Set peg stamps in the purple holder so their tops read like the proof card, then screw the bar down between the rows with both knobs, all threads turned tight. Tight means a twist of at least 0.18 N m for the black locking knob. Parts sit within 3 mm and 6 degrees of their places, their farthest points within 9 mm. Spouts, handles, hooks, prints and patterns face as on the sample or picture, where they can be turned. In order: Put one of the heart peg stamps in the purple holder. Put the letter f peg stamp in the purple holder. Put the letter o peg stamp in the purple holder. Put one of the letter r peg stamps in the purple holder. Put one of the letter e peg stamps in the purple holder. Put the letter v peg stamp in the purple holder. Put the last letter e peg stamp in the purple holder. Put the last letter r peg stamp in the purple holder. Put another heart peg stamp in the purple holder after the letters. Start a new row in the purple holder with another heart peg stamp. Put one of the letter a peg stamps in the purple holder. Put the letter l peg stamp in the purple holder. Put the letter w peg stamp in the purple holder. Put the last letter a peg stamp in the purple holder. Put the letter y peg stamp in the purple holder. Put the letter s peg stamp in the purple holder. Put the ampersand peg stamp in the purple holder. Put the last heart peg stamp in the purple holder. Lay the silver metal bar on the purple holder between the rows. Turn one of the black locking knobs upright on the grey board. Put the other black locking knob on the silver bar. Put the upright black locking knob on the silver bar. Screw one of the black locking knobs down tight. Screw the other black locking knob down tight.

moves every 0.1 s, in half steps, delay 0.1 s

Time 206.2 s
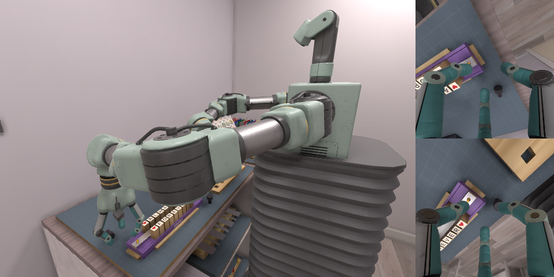C516 R491599420500600500596500471049t500465646i527516646m473516646e524527481 L437600359500600500447500415049t500535647i527485647m473484647e489529312

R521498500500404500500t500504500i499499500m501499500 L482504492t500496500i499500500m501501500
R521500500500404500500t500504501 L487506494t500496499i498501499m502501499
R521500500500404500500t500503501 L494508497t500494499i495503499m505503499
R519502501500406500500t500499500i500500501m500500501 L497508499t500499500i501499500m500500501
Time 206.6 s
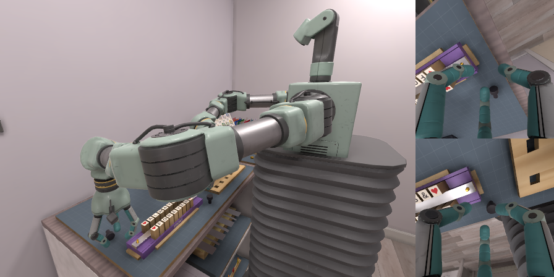C516 R493599420500600500598500520043t500468646i525514646m476514646e524523481 L434602357500600500447500415042t500532646i524486646m476486646e488529314

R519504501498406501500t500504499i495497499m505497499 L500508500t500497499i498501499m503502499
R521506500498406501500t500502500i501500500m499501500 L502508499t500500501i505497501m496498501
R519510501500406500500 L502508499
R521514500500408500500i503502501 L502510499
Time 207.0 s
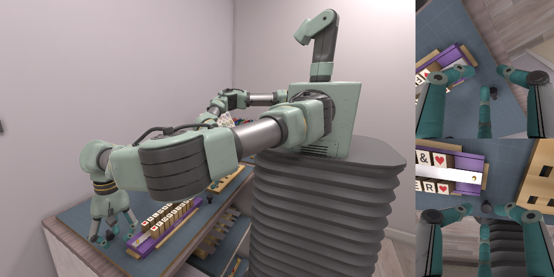C516 R496600420500600500577500564040t500470646i523513646m477513646e524521482 L433603357500600500447500415039t500530646i523486646m477487646e488529314

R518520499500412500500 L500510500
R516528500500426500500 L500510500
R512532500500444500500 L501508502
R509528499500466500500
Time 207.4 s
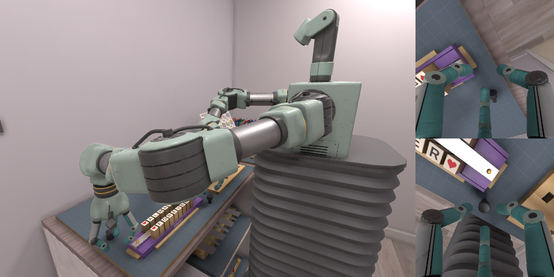C516 R498603419500600500543500590044t500470647i526515647m474515646e523520481 L433605357500600500447500415043t500530647i526485646m474486646e488530314

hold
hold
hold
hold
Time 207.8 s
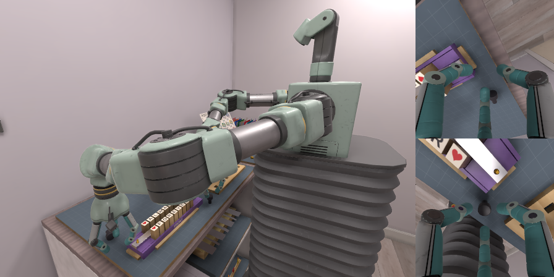C516 R498606419500600500533500595044t500470647i526515647m474515646e523522480 L433606357500600500447500415043t500530647i526485646m474486646e487531315

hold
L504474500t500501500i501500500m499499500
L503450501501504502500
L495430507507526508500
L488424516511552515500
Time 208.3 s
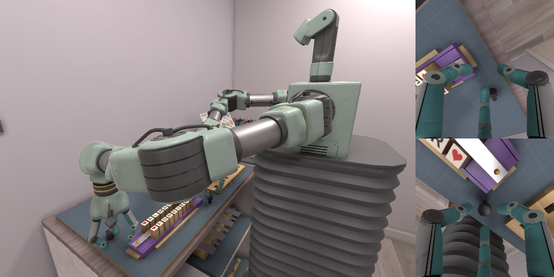C516 R498606419500600500533500595044t500470647i526515647m474515646e523522480 L433603357500600500446500416045t500531647i527485646m474485646e488530314

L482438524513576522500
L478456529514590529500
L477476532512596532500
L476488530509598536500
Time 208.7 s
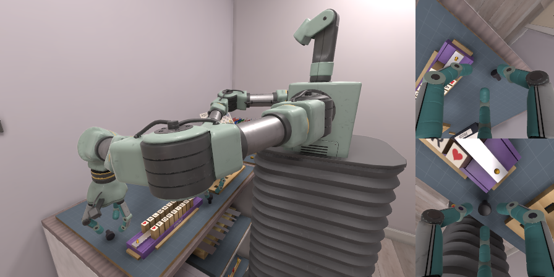C516 R498606419500600500533500594044t500470647i526515647m474515646e523522480 L429594361490599509420498441045t500531647i527485646m473485646e489527311

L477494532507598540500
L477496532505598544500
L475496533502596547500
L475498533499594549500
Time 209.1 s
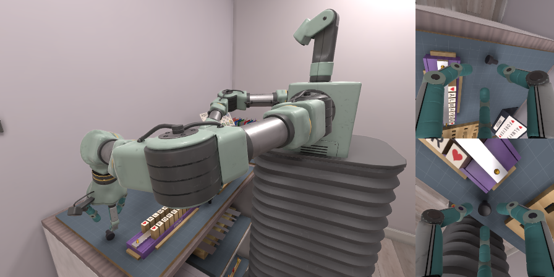C516 R498606419500600500533500594044t500470647i526515647m474515646e523522480 L425593366478595521403481487045t500531647i527485646m473485646e492527309

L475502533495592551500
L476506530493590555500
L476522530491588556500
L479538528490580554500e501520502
